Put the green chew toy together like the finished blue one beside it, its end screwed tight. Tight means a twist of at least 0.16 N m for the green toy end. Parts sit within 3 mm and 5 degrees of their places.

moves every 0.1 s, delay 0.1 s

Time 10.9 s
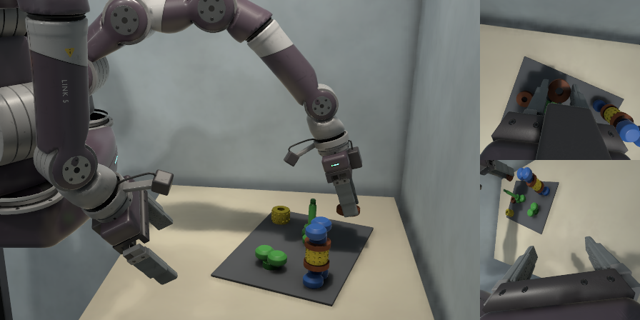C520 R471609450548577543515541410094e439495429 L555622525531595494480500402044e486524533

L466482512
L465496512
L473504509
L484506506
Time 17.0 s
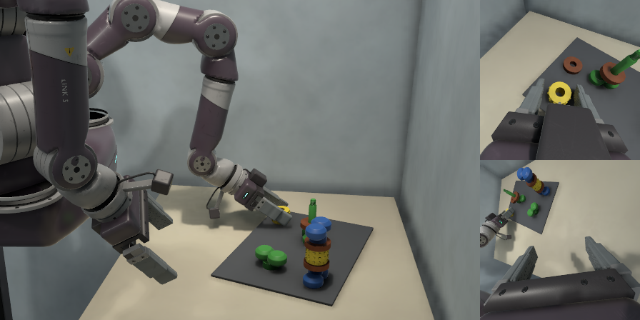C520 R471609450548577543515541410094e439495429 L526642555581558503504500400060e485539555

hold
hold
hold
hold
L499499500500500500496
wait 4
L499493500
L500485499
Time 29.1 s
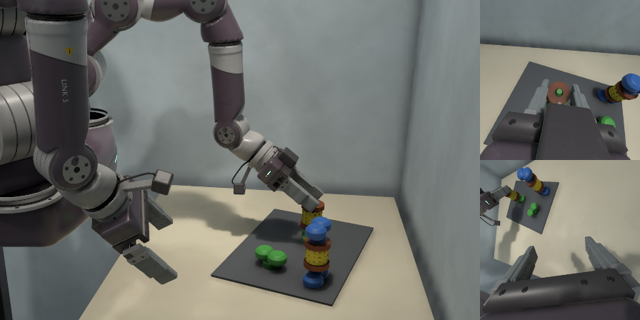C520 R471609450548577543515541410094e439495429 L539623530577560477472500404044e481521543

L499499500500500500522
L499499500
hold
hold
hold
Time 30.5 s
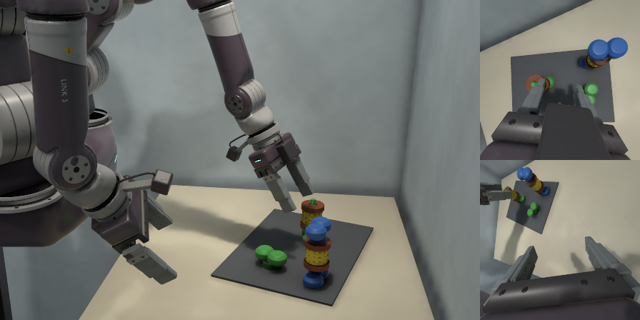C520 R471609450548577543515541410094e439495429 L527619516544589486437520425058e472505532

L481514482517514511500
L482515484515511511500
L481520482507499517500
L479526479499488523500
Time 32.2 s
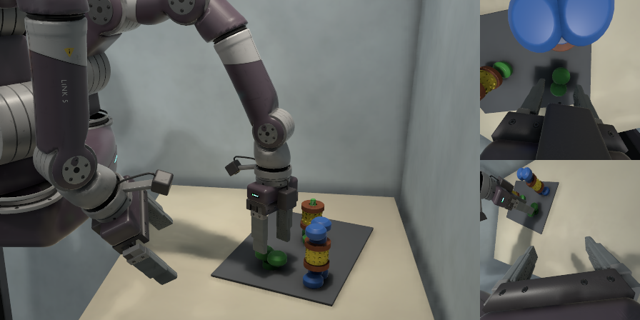C520 R471609450548577543515541410094e439495429 L514634503501600500431501428058e477519517

L498507501500499501500
L498515501
L499518501
L499516501
L499509501
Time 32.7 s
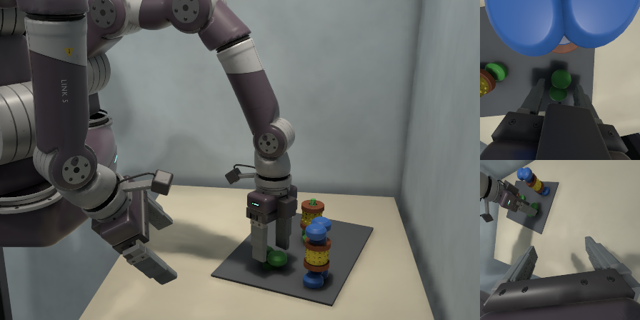C520 R471609450548577543515541410094e439495429 L514638503500600500431500427058e479523517

L499502500500499500500
hold
L499499500500500500500
hold
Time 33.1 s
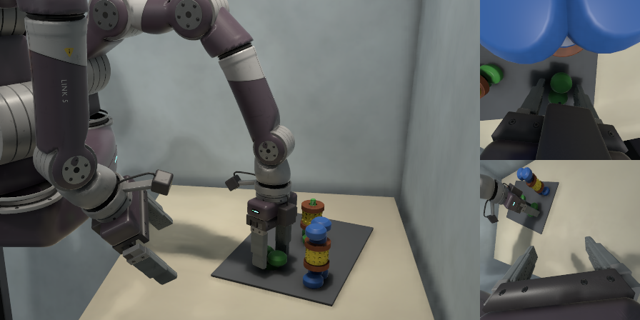C520 R471609450548577543515541410094e439495429 L514642503500600500432500427058e480525516

L499500501500500500472
hold
L499499501
hold
hold
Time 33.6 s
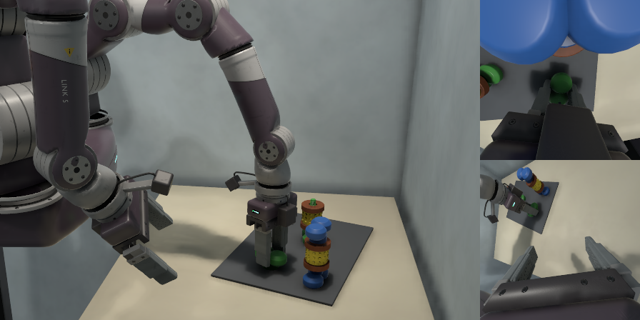C520 R471609450548577543515541410094e439495429 L514642503499600500432500427036e480525516

L499499500500500500493
hold
L499499501500500500504
L499499501
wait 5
L499499500
hold
hold
hold
R501500503502503502500 L499496501
R502501506505507505500 L499493501
R505502510510513508500 L500489501
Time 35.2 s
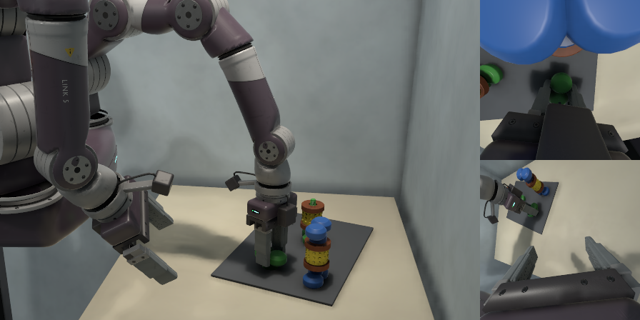C520 R471609451547577543513542410094e439495429 L514642503499600500432500427036e480525516

R507504514514519512500 L501485502
R510505518518525517500 L503481505500497499500
R513506521520530519500 L504478508500491500500
R513506523520533520500e520507518 L505478509500483500500
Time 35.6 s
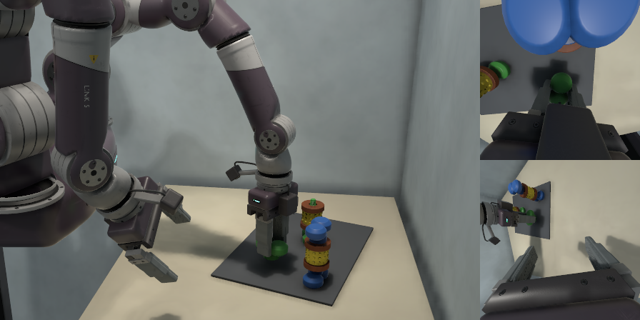C520 R475611456545577545480558421094e447497430 L515636504500600500433500426036e478521518

R513505524520534520500 L507479510500475500500
R513505523520535519500 L508480512500468500500
R514505523521535519500 L509480513500463500500
R514505523521535518500 L510482513499460500500
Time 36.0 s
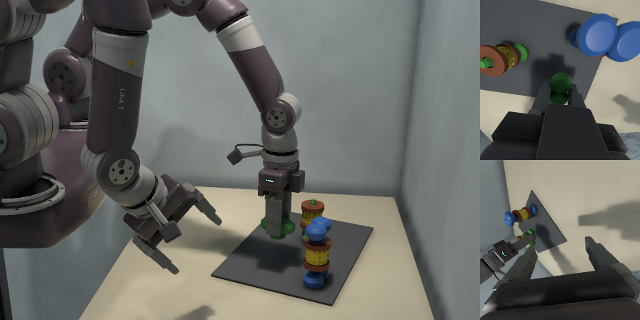C520 R481614466545577545430562464094e457500439 L518627509500600500464500407036e476515522

R515505523521536518500 L510483513499457500500
R515505522520536517500 L511484515500456500500
R515505522521536516500 L512484515500455500500
R514505522522536515500 L512486516500456500500
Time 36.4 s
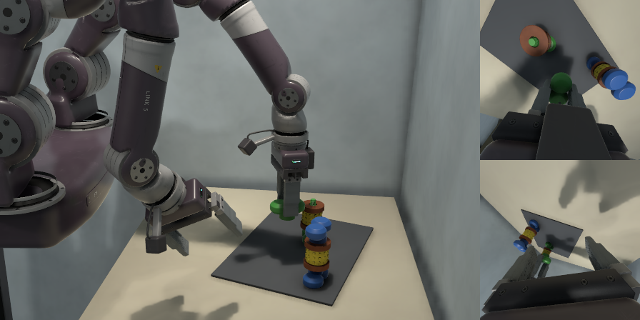C520 R488617475548576543412541525094e464504450 L523620514500600500526500404036e476512526

R514505522523536515497 L512488516500457499500
R515504522523536514500 L512490517500459499500
R515504522524536513496 L513491517500462500500
R515504522525535512500 L514494517499466500500
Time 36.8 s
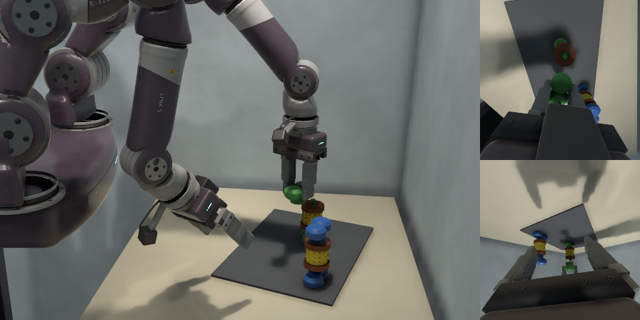C520 R495620485554574540436505577091e467508463 L529614521501600500580500440036e477511530

R515504522526535512500 L514497518499471500500
R515504521527535511500 L512501515500480499500
R515504521527534510500 L509503512501489499500
R515505521529534509500 L505504508501495500500
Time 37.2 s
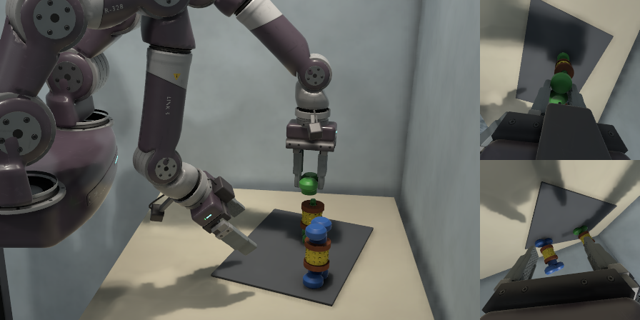C520 R501622493561570537479469593090e467513474 L534613528500600499597500476036e480513534

R514505521530533509497 L503502504500498500500
R514504521531532508500 L501501501
R514504520531532507500
R514505520532531506500
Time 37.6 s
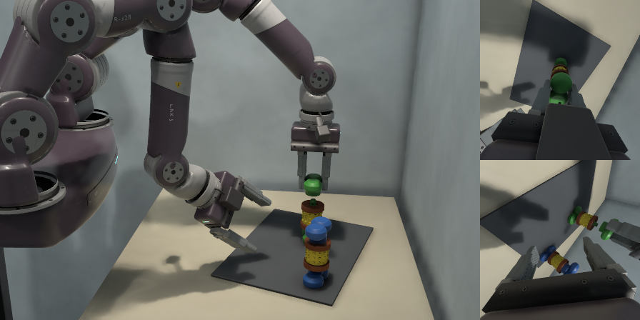C520 R509625504571563532535430563087e465519483 L537615531500600500599500483036e482515535

R515505520532530506500
R515505521534530505500
R515504520534529504500
R514505520535528504500
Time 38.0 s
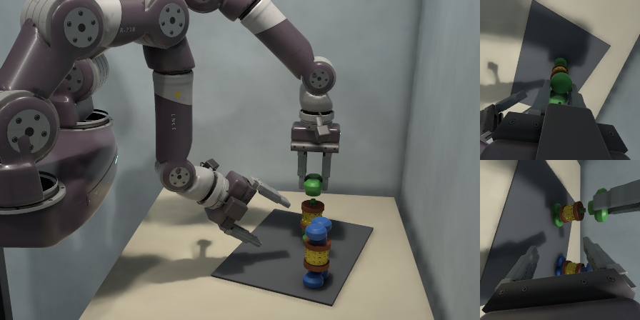C520 R516627513579556525557418501087e463526492 L537615531500600500599500483036e482515535

R514506519535527503500
R514506519536526502500
R514507519537526502500
R514508518537524501500
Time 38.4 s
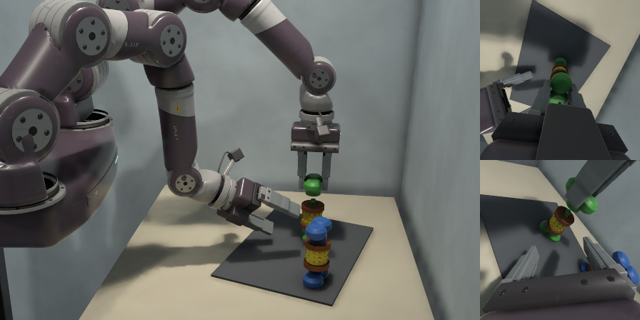C520 R523630522586548518548438438087e462535498 L537615531500600500599500483036e481515535

R513509517536523500500
R511510514532520500500
R508510510526516500500
R504508505518511500500
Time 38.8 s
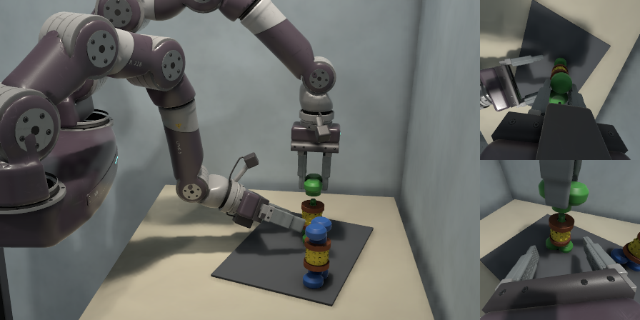C520 R529635530591541510519481404087e461547503 L537615531500600500599500483036e481515535

R501505502511506500500
R500502500505502500500
hold
hold
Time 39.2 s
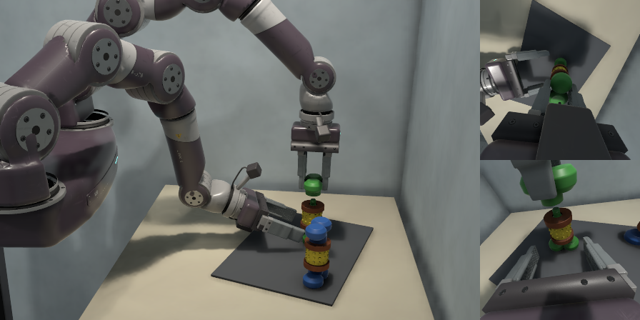C520 R530638531592540507508500400087e460552504 L537615531500600500599500483036e481515535

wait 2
R499498499
L499499498
R499498499
hold
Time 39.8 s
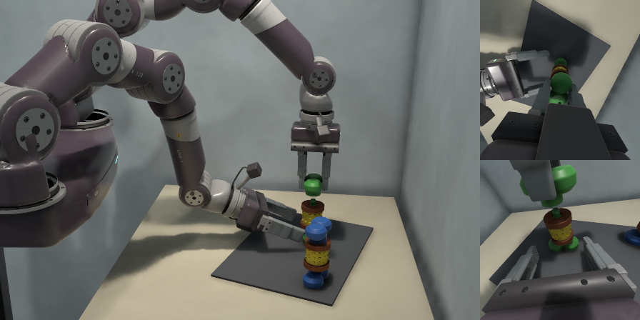C520 R530638531591540507508500400087e460551504 L537615531500600500599500483036e482515535

hold
hold
R503501498
R508505497
R514508497
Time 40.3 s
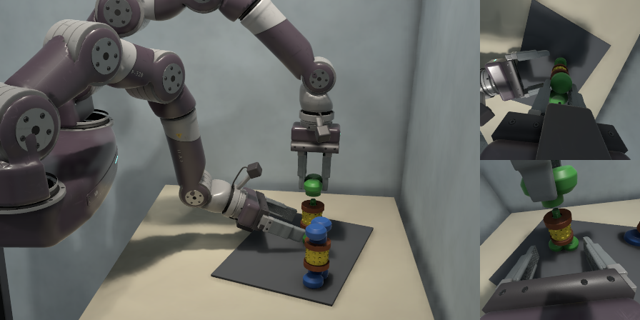C520 R531638531591540507508500400087e461552504 L537615531500600500599500483036e482515535

R516510497
R514507498
R512503498
R506500499
